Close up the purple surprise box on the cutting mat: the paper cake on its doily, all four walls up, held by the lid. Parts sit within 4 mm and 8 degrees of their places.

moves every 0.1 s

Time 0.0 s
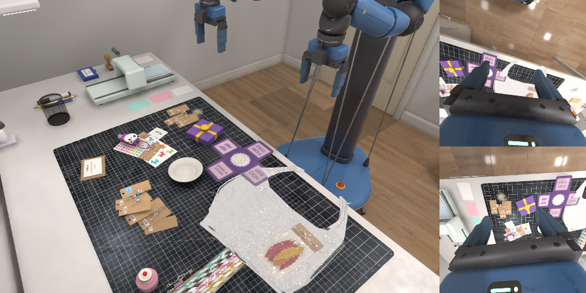C541 R493601495500600500567500426094e553564543 L571610440500600500567500426094e637575479

hold
B501500500
B503500500
R500500500 L500500500 B507500500
B511499499
B514499499
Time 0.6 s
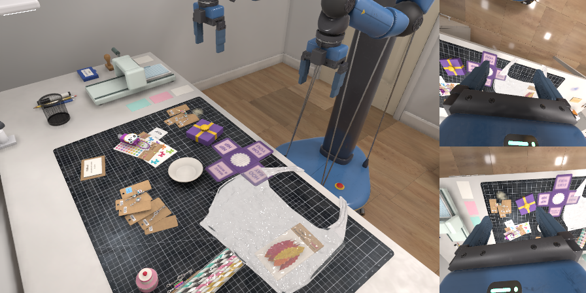C541 R491601493500600500567500426094e551564541 L569610439500600500567500426094e635575477

B517499499
B520499499
B522498499
B524498499
B527498499
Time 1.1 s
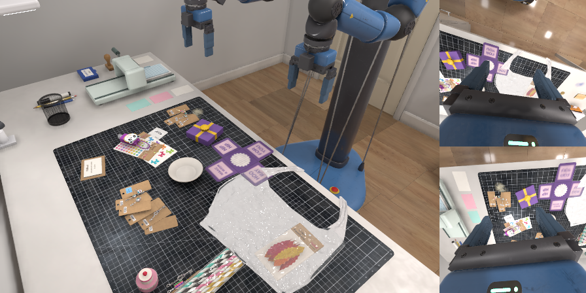C541 R482601487500600500567500426094e542564535 L559610432500600500567500426094e626575470

B529498498
B531498498
B532498499
B533498499
B533497498
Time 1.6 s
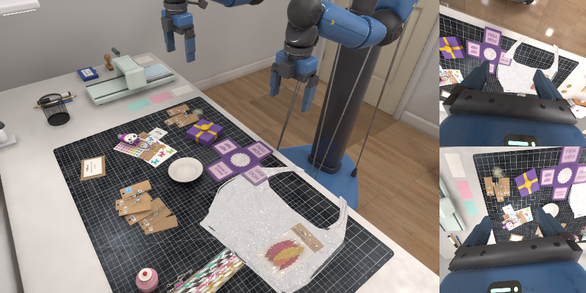C541 R468601477500600500567500425094e528564524 L545610422500600500566500425094e612575460

B534497498
B534498498
B533498498
B532498499
B532498499
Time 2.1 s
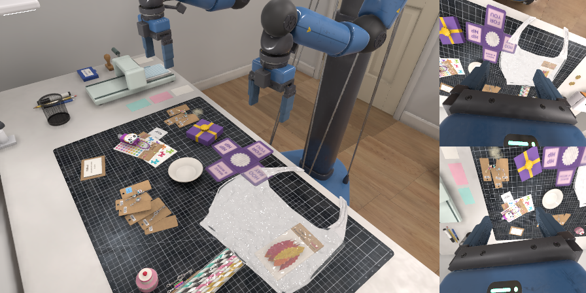C541 R453601467500600500566500425094e513564514 L529610411500600500566500425094e596575448

B531498498
B529498498
B526498499
B524498499
B521498499
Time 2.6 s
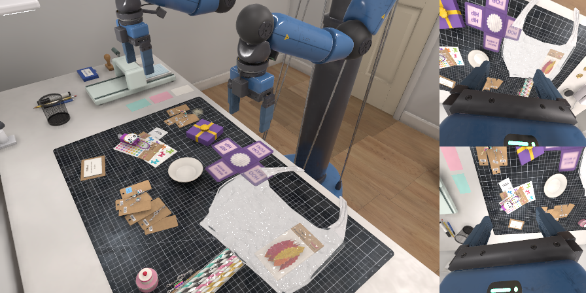C541 R440601458500600500566500425094e501564505 L516610402500600500566500424094e583575439

B519499499
B516499499
B513499499
B509499500
B506500500
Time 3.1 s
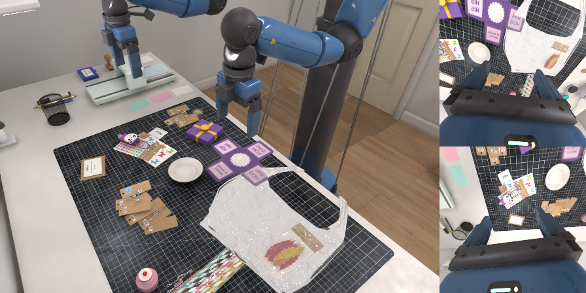C541 R433601453500600500565500424094e494564500 L509610397500600500565500424094e577575434

hold
hold
hold
hold
hold
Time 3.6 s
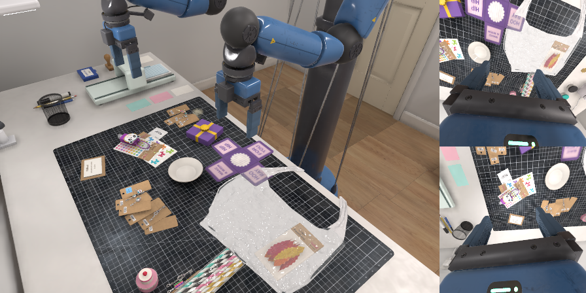C541 R433601453500600500565500424094e494564500 L510610397500600500565500424094e576575434

hold
R508509502500499500461 L503506500500507503460
R519519505500497500500 L507512501501514506460
R530528508500496500500 L511517502501521509460
R538535509500495500500 L514520501501527512460
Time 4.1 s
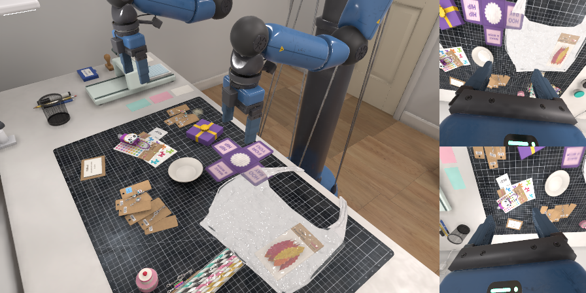C541 R440609455500600500568500427073e501569504 L511615397492600502549506413077e583577436

R541539510500494500500 L515523502502530513460
R540540510500494500500 L514524503502530513460
R540541510500495500500 L514525503501530513466
R540541510500495500500 L514525503501530513500
R540540510500494500500 L514527503501530512500
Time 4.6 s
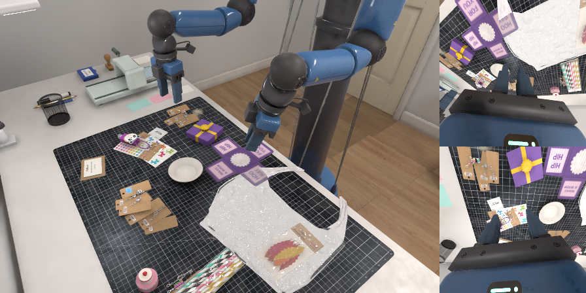C541 R463631461500600501576500434055e520579516 L520628399472595516491514401020e596581441

R540540510499494500500 L515530503501530512500
R540540510499494500500 L516533503501530513500
R538538510500495500500 L517535503501530513500
R530530508500496500500 L516537504501529513500
R520520505500497499500 L515537503501528512500
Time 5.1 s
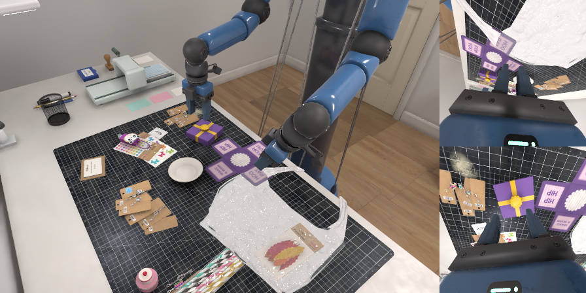C541 R483652466500600500582501443055e533582528 L528647400464586537437507423020e598581440

R510510502 L513530502501523509500
L509521502500516506500
R500500500 L504510501500509504500
L502502500
hold
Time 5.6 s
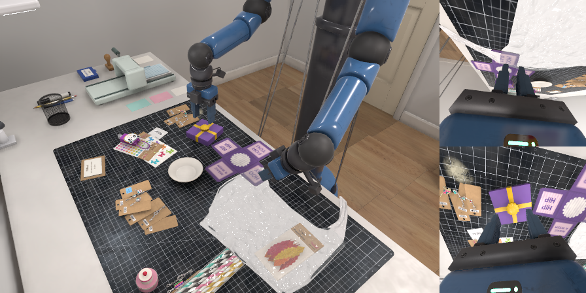C541 R486655467500600500583500444055e534582529 L532657401466581547419500442020e595580434

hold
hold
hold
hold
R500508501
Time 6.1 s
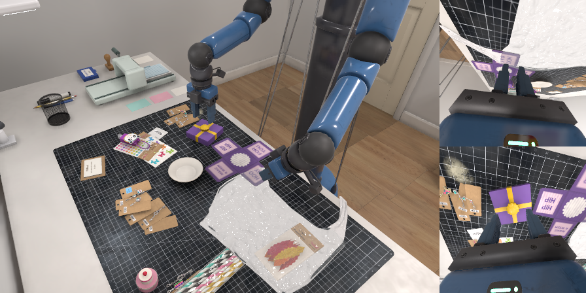C541 R486655467500600500583500444055e534582529 L532657401466582547419500442020e595580434

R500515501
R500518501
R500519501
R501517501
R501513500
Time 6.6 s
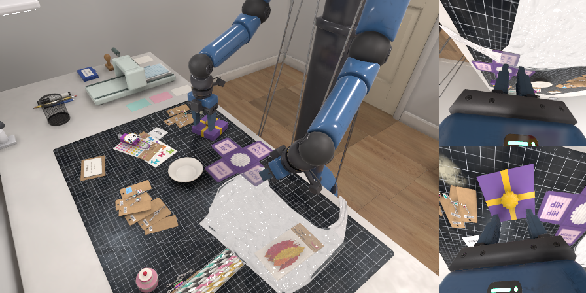C541 R486664467501600500583500444055e533582527 L532657401466582547419500441020e595580434

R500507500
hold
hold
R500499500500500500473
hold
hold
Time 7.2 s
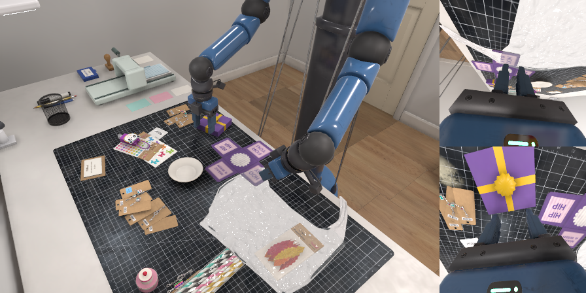C541 R486666467501600500583500444055e532582527 L532657401466582547419500441020e595580434

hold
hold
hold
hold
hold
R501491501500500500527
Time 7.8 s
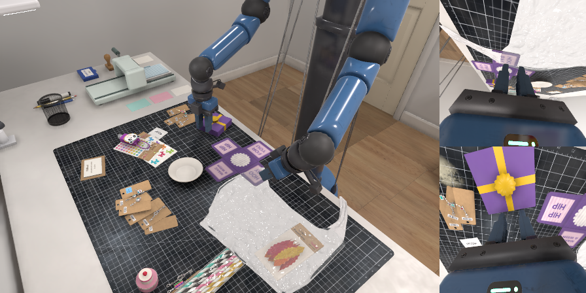C541 R486666467500600500583500444028e532582527 L532657401466582547419500441020e595580434

R503483504
R510486516
R517494527
R519502529
R516508524
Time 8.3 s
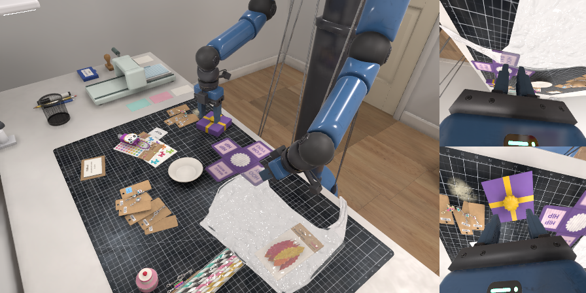C541 R492661476500600500583500444055e540582536 L532657401466582547419500442020e595580434

R510512514500499500500
R503513504
R500509500
hold
hold
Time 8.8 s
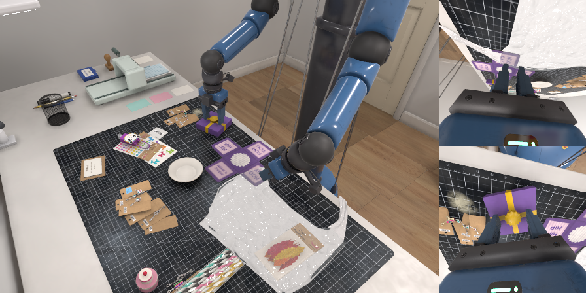C541 R494666480501600500583500444055e542582539 L532657401466582547419500441020e595580434

R500500501500500500473
hold
hold
hold
hold
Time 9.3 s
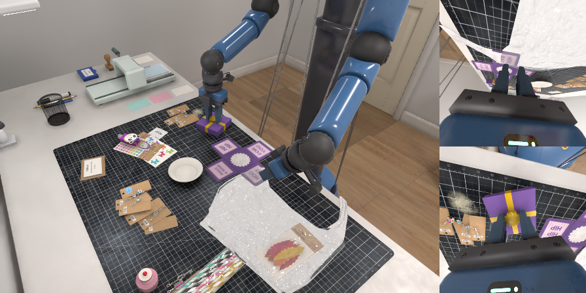C541 R494666480501600500583500444031e542582539 L533657401466582547419500441020e595580434

hold
hold
hold
R500488501500501501500
R499478506500503501500
R493482524500509500500
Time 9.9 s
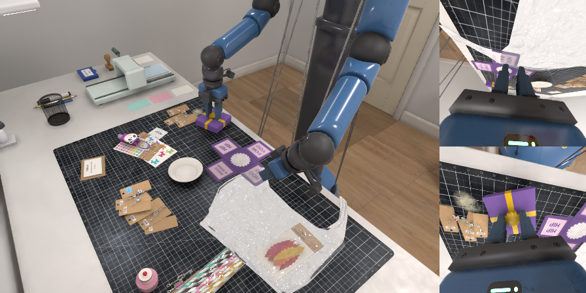C541 R494661481500600500582500443031e543581540 L532657401466582547419500442020e595580434

R486492543500517500500
R484497551500520500500
R485501549500520500500
R490508534500514500500
R495514517501507500500
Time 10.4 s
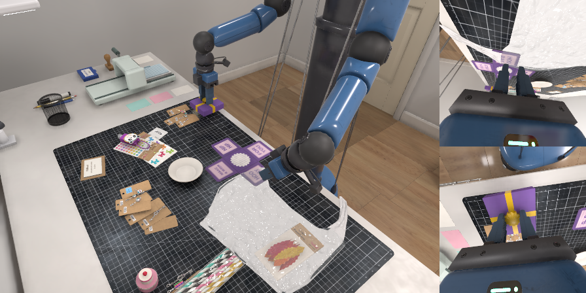C541 R487660504500600499560499420031e554580542 L533657401466582547419500441020e595580434

R498510506
R499503502
hold
hold
hold
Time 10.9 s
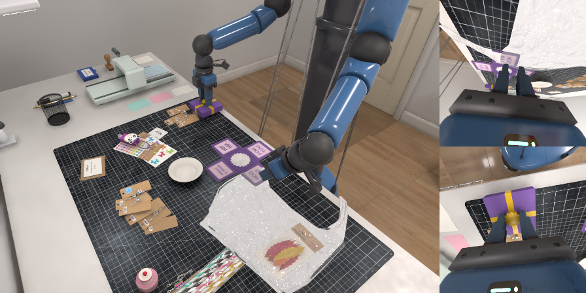C541 R486663506500600500558500419031e553580541 L532657401466582547419500441020e595580434

hold
hold
R501503499
R501506499
R501507500
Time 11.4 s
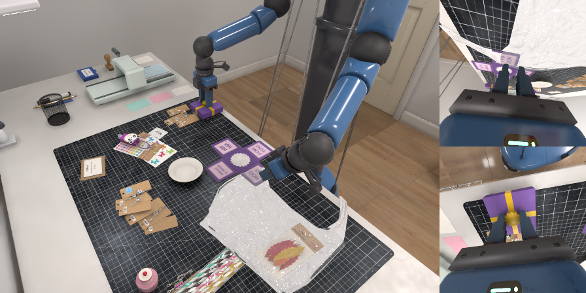C541 R487665505500600500558500419031e553580541 L532657401466582547419500441020e595580434

R501505500
R501503500
R500501500500500500521
hold
hold
hold
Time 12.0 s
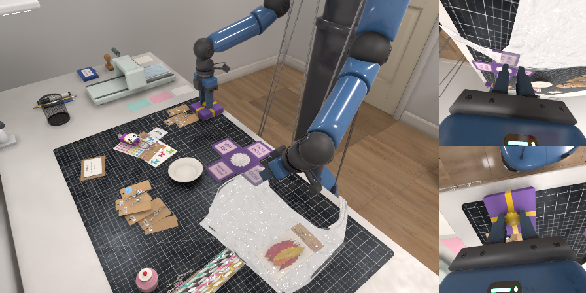C541 R487666506500600500558500419036e553580541 L533657401466582547419500441020e595580434

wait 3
L500500500
hold
hold
R500489500
R502479498500500500540
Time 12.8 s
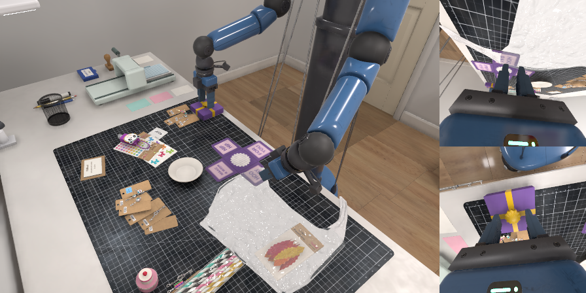C541 R487663505500600500558500419052e553580541 L532657401466582547419500442020e595580434

R513479485500500500540
R524485471500500500540
R531493462500500500540
R534499458500500500540
R535502456499500500527
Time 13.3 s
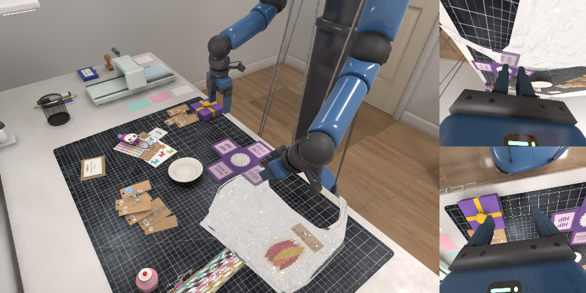C541 R502658488499600501558501419089e550580548 L532657401466582547419500442020e595580434

R536502455
R536502455
R536502455
R536502455
R536502455
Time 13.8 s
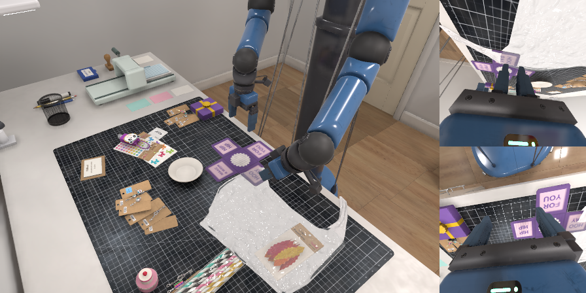C541 R521659463499600500558501419094e539582541 L532657401466582547419500442020e595580434

R535502456
R533501458
R526501468
R517500478
R509500489
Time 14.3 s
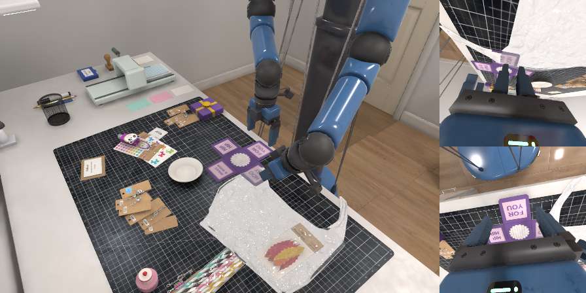C541 R535659446499600500558501419094e537582524 L532657401466582547419500442020e595580434

hold
hold
hold
hold
hold
hold
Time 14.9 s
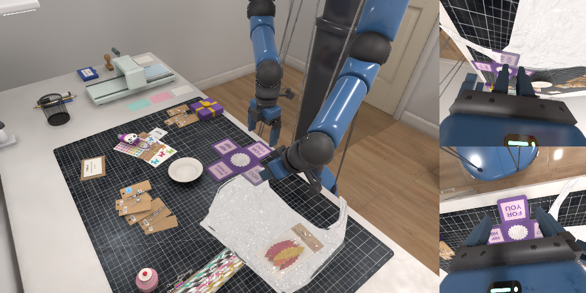C541 R535660446500600500558500419094e537582524 L532657401466582547419500441020e595580434

R501509501500500499500 L500511500
R503519503 L499522501
R504525503501500499500 L499526501
R504527503 L499526500
R503521502 L500521500
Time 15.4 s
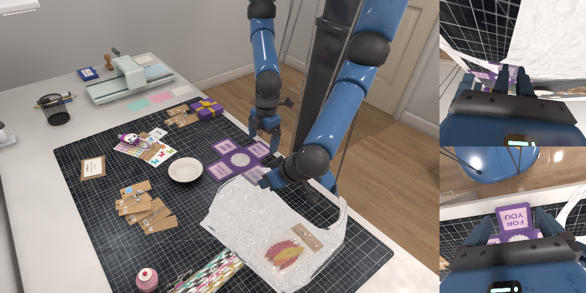C541 R537670447501600501558500419094e537581521 L532668401466581547419500442020e592578429

R501513501 L500513500
R500505500 L500505500499501500500
R500502500500500500481
hold
hold
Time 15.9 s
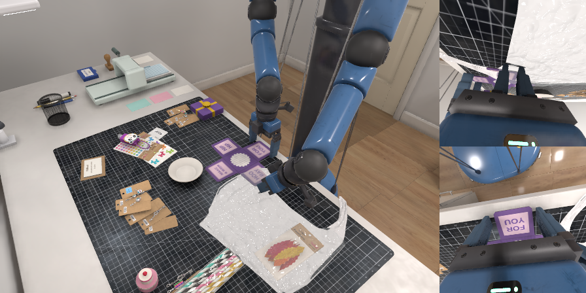C541 R537673447501600501558500419094e537581519 L532670401466582547418499442020e590577427

hold
hold
hold
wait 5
R499501501
R494501508
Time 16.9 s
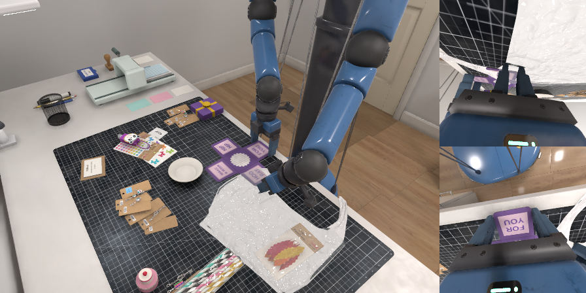C541 R537673447501600501558500419079e537581520 L532670401466582547418499442020e590577427

R489501516
R486501521
R484501522
R484501522
R485501522
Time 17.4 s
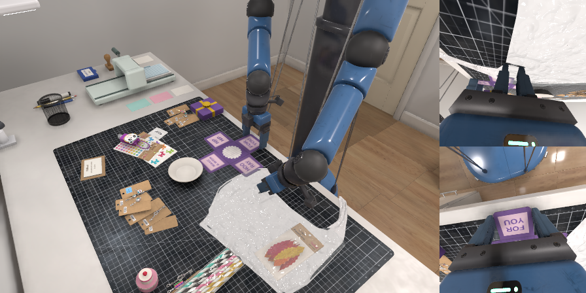C541 R530673458501600501558500419079e537582530 L532670401466582547418499442020e590577427

R484501522
R484501521
R486501519
R488501517
R493502510
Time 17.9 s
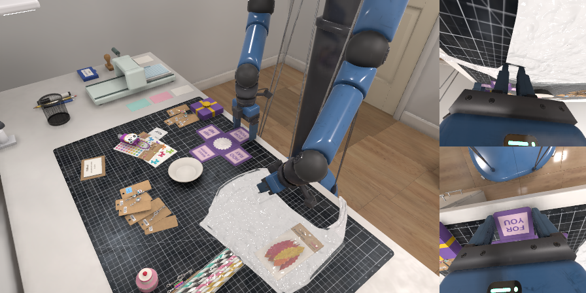C541 R522673469501600501558500419079e539582540 L532670401466582547418499442020e590577427

hold
hold
R500503499
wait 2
L500493501
L499483503500500499530
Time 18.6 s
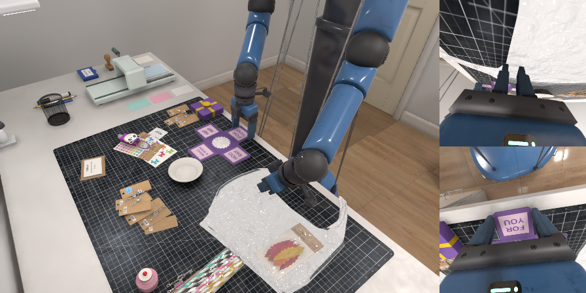C541 R521673470501600501558500419079e539582540 L532669401466582547418500442020e591578428

L492477515
L484479531
L477488543
L472496550500499500500
L471500552
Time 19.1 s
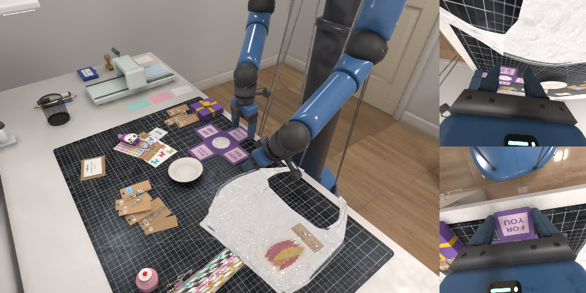C541 R521673470501600501558500419079e539582540 L522661419467582546419500442050e596581441

L472501552
L472502551
L474505547
L484516530
L493525512
